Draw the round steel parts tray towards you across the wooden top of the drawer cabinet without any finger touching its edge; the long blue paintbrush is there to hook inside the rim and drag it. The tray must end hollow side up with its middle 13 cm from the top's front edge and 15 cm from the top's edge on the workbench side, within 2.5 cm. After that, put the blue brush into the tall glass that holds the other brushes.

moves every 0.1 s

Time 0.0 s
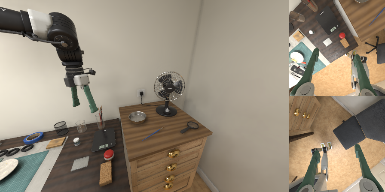C522 R617557245500600500590500456124e627470171 L429557355500600500590500456124e388471294

L500500500500500500497
L502503499501501498500
L504509499503501496489
L508517497505502492500
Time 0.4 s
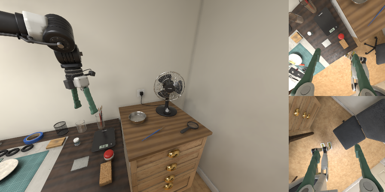C522 R617557245500600500590500456124e626470171 L430559355504600503589498455113e384473294

L512524496508503488491
L514528495509504485500
L516529494510505484491
L516528494510504484500
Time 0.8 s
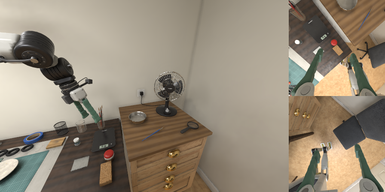C522 R617557245500600500590500456124e627470171 L437571352526595515584486448097e364491292

L515526495509504485500e461561494
L514524496508504487490e471559496
L513519497506503491500e481547499
L512515498504502493500e489534500
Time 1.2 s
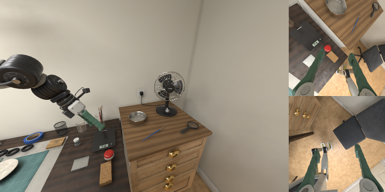C522 R617557245500600500590500456124e627470171 L443581351542587523579477442087e351515290

L511513499503502494500e492527499
L510513499504502495500e494523498
L511513500504502495488
L517515502504503495500
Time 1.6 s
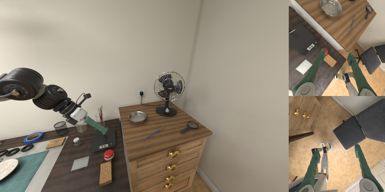C522 R617557245500600500590500456124e627470171 L448586351550582527575474439076e348526289

L524518504504504496500
L527519506503504496491
L524516507502503498500e516566529
L520511506501502500500e525563533
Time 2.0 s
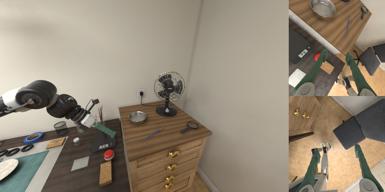C522 R617557245500600500590500456124e627470171 L459594353555579527570473434066e352546299

L518507506501502502500e529547532
L517507506
L517506506501501502500
L517507506500502502492e523513521
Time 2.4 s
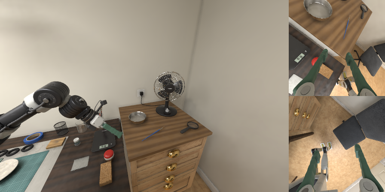C522 R617557245500600500590500456124e626470171 L466597356554580526569476432066e362561310

L518507507500502503500e521502521
L520506508500502504500e522491523
L521505509499502504500e523489523
L521505509499502504500e522488521
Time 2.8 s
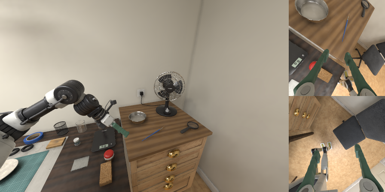C522 R617557245500600500590500456124e626469171 L475599359550583523568478430058e372560320

L521505510499501505493e523486521
L522504511499501506500e527482523
L524504511499502506500e531480523
L525504512498502507500e533479522
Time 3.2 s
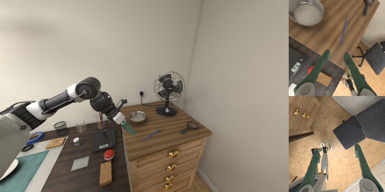C522 R617557245500600500590500456124e627470171 L485601364544588520567483428051e384553329

L528505514498502508493e540476523
L535506517497503510500e553471525
L542506520497503512493e566467524
L544506521497503512500e574465520
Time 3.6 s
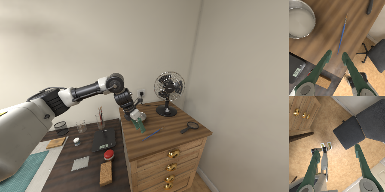C522 R617557245500600500590500456124e627470171 L501604372530594514566489426038e406541340

L543507521498503512493e574463512
Re500502498 L539506519498503511500e573466504
L536505517498503510500e572470497
L532504515498502509497e569476492
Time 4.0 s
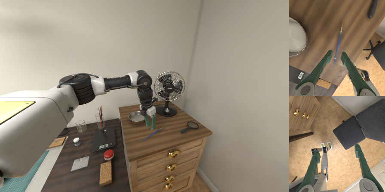C522 R617557245500600500590500456124e626469171 L517606380515599508564497423029e438526342

L526504513499502507500e559484489
L520503509500502505500e543491490
L510502504e522496494
hold
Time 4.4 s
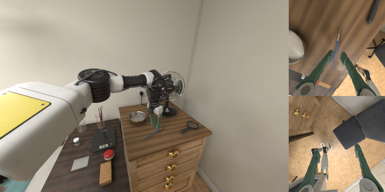C522 R617557245500600500590500456124e626470171 L523607384509599507562500422028e457521338

hold
hold
hold
L504507504498500503497
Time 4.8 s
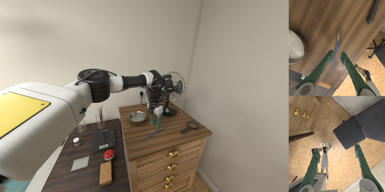C522 R617557245500600500590500456124e627470171 L523607384509599507562500422028e457521338

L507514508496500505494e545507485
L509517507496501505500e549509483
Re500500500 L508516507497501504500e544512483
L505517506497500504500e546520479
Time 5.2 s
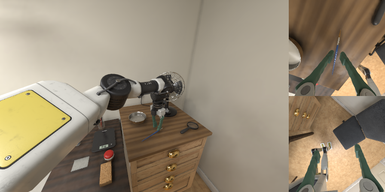C522 R617557245500600500590500456124e627469171 L526615387502600500562499421022e476525331

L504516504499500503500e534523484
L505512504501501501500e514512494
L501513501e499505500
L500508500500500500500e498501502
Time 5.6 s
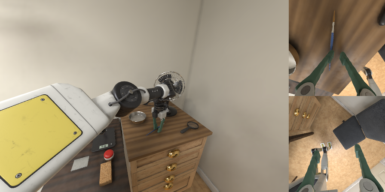C522 R617557245500600500590500456124e626469171 L528620388500600500561500421022e485531327

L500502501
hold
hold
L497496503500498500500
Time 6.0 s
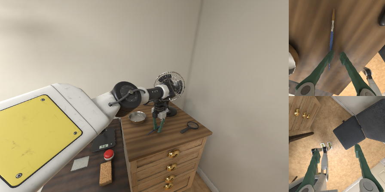C522 R617557245500600500590500456124e626469171 L527620388500600500561500421022e485531328

L494494506500496500500e497495501
L491497509500496500500e495495503
L488505511
L492511508
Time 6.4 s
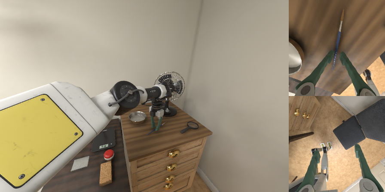C522 R617557245500600500590500456124e627469171 L523620392500600500565500424022e483531329

L497515503
L500510501
hold
hold
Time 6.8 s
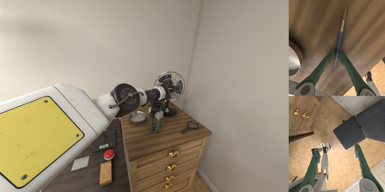C522 R617557245500600500590500456124e627470171 L523623392500600500565500424022e483533329

hold
L500503500500500500490
L500503500500500500490
L500503500500500500490
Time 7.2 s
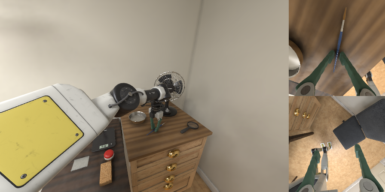C522 R617557245500600500590500456124e627469171 L523623392500600500565500424014e483533329

L500503500500500500481
hold
hold
hold
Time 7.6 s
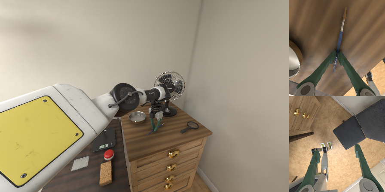C522 R617557245500600500590500456124e626469171 L523623392500600500565500424005e483533329

hold
hold
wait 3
L496501497
L491500493
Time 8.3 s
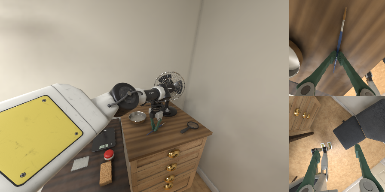C522 R617557245500600500590500456124e626469171 L522623392500600500565500424005e481532330

L485499488
L481499485
L479499483
L480499482
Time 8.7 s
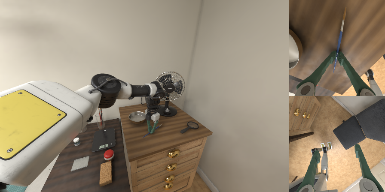C522 R617557245500600500590500456124e627470170 L515623385500600501565501424005e464526337

L483498485
L487499488499500500516
L493500493
hold
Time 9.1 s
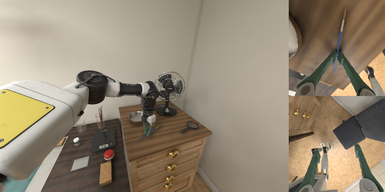C522 R617557245500600500590500456124e627470171 L510623380500600500565500424009e453523340

L500500500
hold
hold
hold
hold
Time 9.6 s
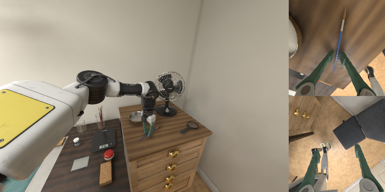C522 R617557245500600500590500456124e626469171 L510623380500600500565500424022e453523339

L505497504
L511495510
L519495517e536501490
L525497521e552505484
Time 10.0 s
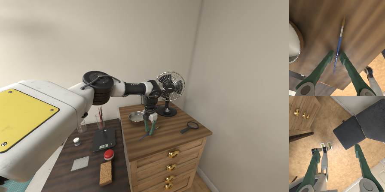C522 R617557245500600500590500456124e627469171 L514621384500600499565499424022e462524337

Re500501500 L525500522e556513480
L521504519e548521481
L513508511e530521487
L507505506
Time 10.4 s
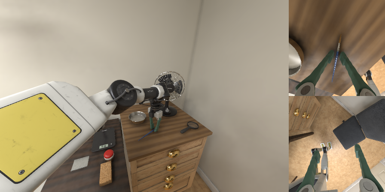C522 R617557245500600500590500456124e626469171 L522622392500600499565499424022e481531329

L501507501
L500504501
hold
hold
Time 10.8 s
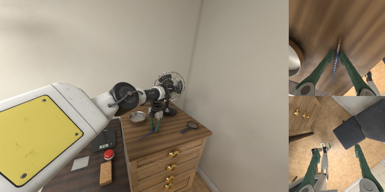C522 R617557245500600500590500456124e627470171 L523623392500600500565500424022e482532330

L500504501500500500490
L500504501500500500490
L500504501500500500490
hold
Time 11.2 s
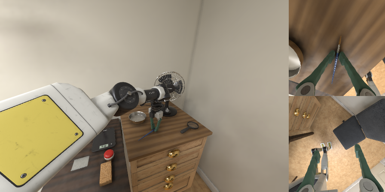C522 R617557245500600500590500456124e627469171 L523623392500600500565500424013e482532329

L500504500500500500484
hold
hold
hold
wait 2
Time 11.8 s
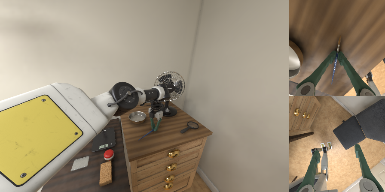C522 R617557245500600500590500456124e627469171 L523623392500600500565500424007e482532330

L500494500
L499484500500500499500
L497475503502500496500
L495470505503502493500
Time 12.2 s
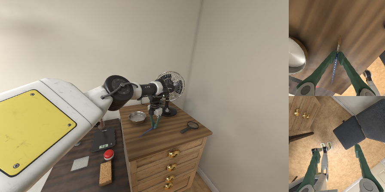C522 R617557245500600500590500456124e626469171 L522616393504600502565499424007e477527331

L493468507503503491500
L492468509505503488500
L492467511506503485500
L491466512507504483500e429482510
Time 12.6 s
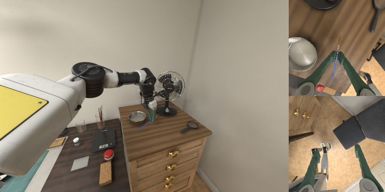C522 R617557245500600500590500456124e626470170 L519602397522597510560495420007e453516338

L489468512507504483500
L490471511508504483500
L490475512508504484500
L490477513508504484500
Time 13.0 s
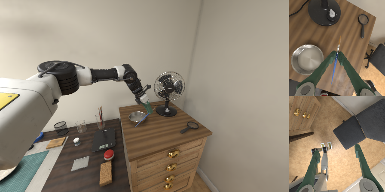C522 R617557245500600500590500456124e627470171 L515590403545587519553491416007e426514339

L489479513509503484500
L489481512509503484500
L489481511509503484500
L489482512509503484500
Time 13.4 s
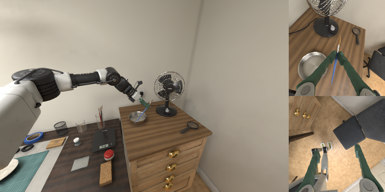C522 R617557245500600500590500456124e627470171 L510581408564571528548491413007e405520337

L490483513510503484500e461519490
L490485512510503484500e465521490
L489486511510503484500e469523490
L488487512510502484500e471523491
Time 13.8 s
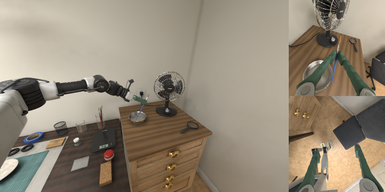C522 R617557245500600500590500456124e627469171 L505574413580550534542494410007e391528333

L488490512510502484500e477522492
L489491512511502484500
L490493511510501485500
L491496508508501488500
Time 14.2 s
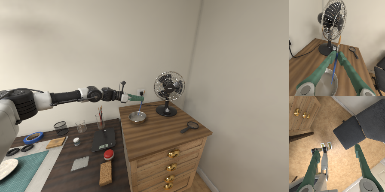C522 R617557245500600500590500456124e627469171 L501570417589527538540499408007e383538329

L494497505505501492500
L497499503503500496500
hold
hold
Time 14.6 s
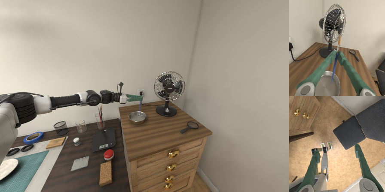C522 R617557245500600500590500456124e626469171 L499570419590521538539500408007e381541329

hold
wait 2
L502509498
L504518495
L505524493
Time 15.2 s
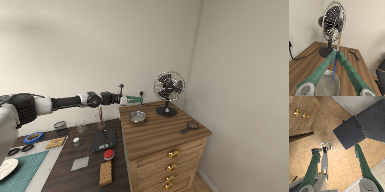C522 R617557245500600500590500456124e626469171 L500574418590521538539500408007e382543329

L505524491
L506517487
L507509484
L507502483
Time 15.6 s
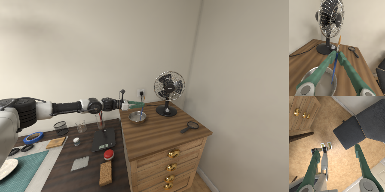C522 R617557245500600500590500456124e627469170 L503581412590521539539500408007e381546328

L507500483
L509500479e495496497
L512501474
L513500469
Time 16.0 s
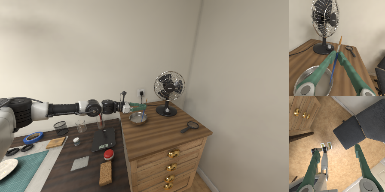C522 R617556245500600500590500456124e626469170 L506581404590521539539501408008e379545327

L513500468
L513499468
L513499469
L514499469
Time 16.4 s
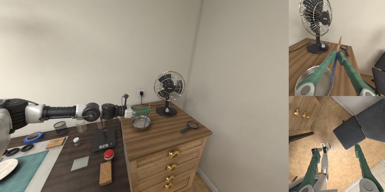C522 R617556245500600500590500456124e626469170 L512581390590521539539501408007e377545325

L514499469e500498500
L514499469
L513499469498501499500
L513500468
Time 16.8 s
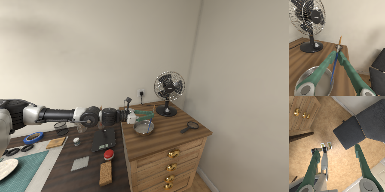C522 R617557245500600500590500456124e626469171 L518580377590521538539500408007e377546325

L513499469
L512499473
L509500479
L505500488
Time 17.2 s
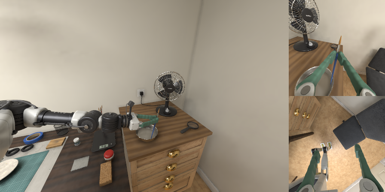C522 R617557245500600500590500456124e626469171 L523580366590521538539500408007e378547326

hold
hold
hold
L497496507
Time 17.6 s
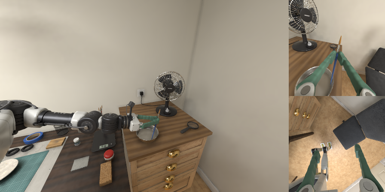C522 R617557245500600500590500456124e627469171 L523580364590521538539500408007e378547326

L494490515e496490498
L492481518
L491474515500499501500
L483475516501496501500
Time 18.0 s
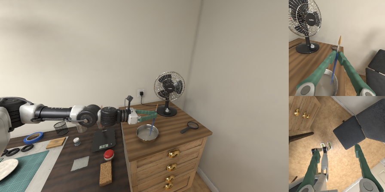C522 R617557245500600500590500456124e627470171 L520573371590521538539499408007e376543325

L474480517501494500500
L461489521501491500500
L451497524500489500500
L447501525500488499500
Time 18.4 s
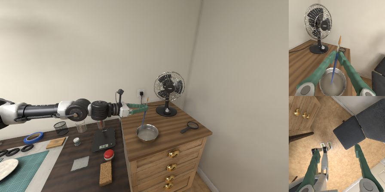C522 R617557245500600500590500456124e627470171 L504568380585521549550500414007e366542317

L447503525500488499500
L448504525501488500500
L448504525501487500500
L447504525500487500500
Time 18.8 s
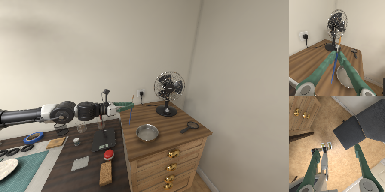C522 R617557245500600500590500456124e627470171 L481569390574520564565500424007e356543305

L446504525500488500500
L447503524501488500500
L447504524501487500500
L447504524500487499500
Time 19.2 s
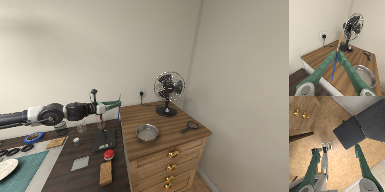C522 R617557245500600500590500456124e627470171 L458571401562519576578501437007e350543296

L446504524500487499500
Re500500499 L446504524501488500500e492503485
L446504524501488500500
L442504526500486500500
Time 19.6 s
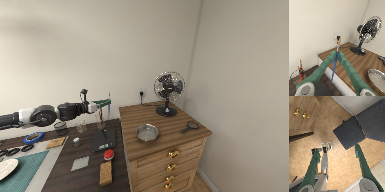C522 R617557245500600500590500456124e627470171 L436572411548518586587500452007e346544289

L443505524500487500500
L446504523500487500500
L447504523501487500500
L448504522501487500500
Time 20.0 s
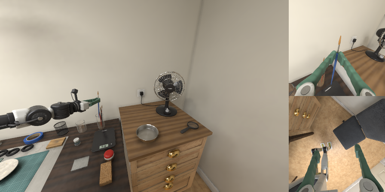C522 R617557245500600500590500456124e627470171 L412574421531518593595500469007e345543287

L450504521500488500500
L460502517500491500500
L473501511500494500500
L487501505500496500500
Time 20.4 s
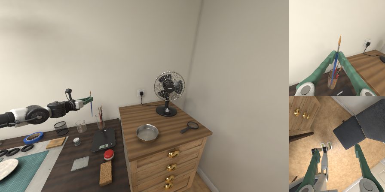C522 R617557245500600500590500456124e627469171 L394575428518518597598500481007e345543287

hold
L500500500
hold
L499500501501500499500
